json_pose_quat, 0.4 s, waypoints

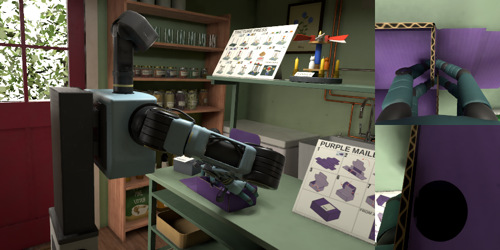R 514 -96 46, 76 3 -65, -4 100 0, 51, tips 19 -30 131, 19 37 131, -19 18 131, -19 -31 131. L 480 98 18, 5 0 -100, -3 100 -1, 0, tips 18 1 130, 19 -12 130, -19 -6 126, -19 7 126. Base. Camera -263 -915 518, 51 84 -18, 86 -51 4
{"right": {"position": [0.514, -0.096, 0.046], "rotation": [0.421, -0.019, 0.907, 0.010], "gripper": 0.051, "thumb": [0.019, -0.030, 0.131], "index": [0.019, 0.037, 0.131], "middle": [-0.019, 0.018, 0.131], "ring": [-0.019, -0.031, 0.131]}, "left": {"position": [0.480, 0.098, 0.018], "rotation": [0.027, -0.013, 1.000, -0.003], "gripper": 0.000, "thumb": [0.018, 0.001, 0.130], "index": [0.019, -0.012, 0.130], "middle": [-0.019, -0.006, 0.126], "ring": [-0.019, 0.007, 0.126]}, "base": [0.000, 0.000, 0.000]}

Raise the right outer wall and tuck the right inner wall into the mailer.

{"right": {"position": [0.515, -0.098, 0.045], "rotation": [0.421, -0.019, 0.907, 0.008], "gripper": 0.003, "thumb": [0.019, -0.008, 0.124], "index": [0.019, 0.003, 0.121], "middle": [-0.019, -0.012, 0.115], "ring": [-0.019, 0.002, 0.119]}, "left": {"position": [0.481, 0.100, 0.009], "rotation": [0.023, -0.011, 1.000, 0.001], "thumb": [0.018, -0.012, 0.122], "index": [0.019, 0.004, 0.123], "middle": [-0.019, 0.006, 0.120], "ring": [-0.019, -0.005, 0.120]}}
